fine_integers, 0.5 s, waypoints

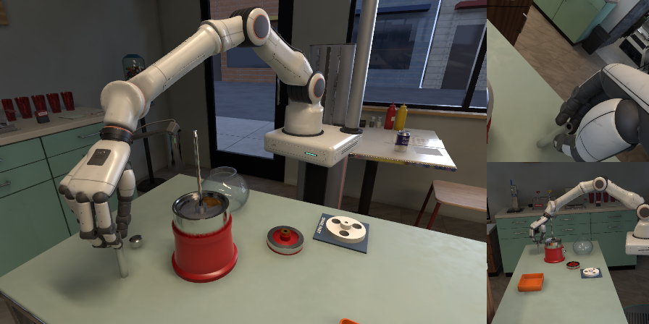R 851 9 106, 4 2 -100, 86 51 5, 10, tips 21 50 177, 33 83 178, 9 80 179, -14 61 79, -31 60 72. Base. Camera 1019 505 450, -70 -61 -38, -65 76 -1
85109,909,10633,15345,27092,622,1009,2110,5016,17679,3327,8313,17766,893,7996,17855,-1411,6093,7945,-3123,5954,7216,0,0,0

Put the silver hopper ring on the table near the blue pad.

85095,856,10708,15324,27104,623,3203,2110,4016,17679,3331,9273,17857,893,9296,17756,-1407,5760,8797,-3029,5571,8241,12,-21,1
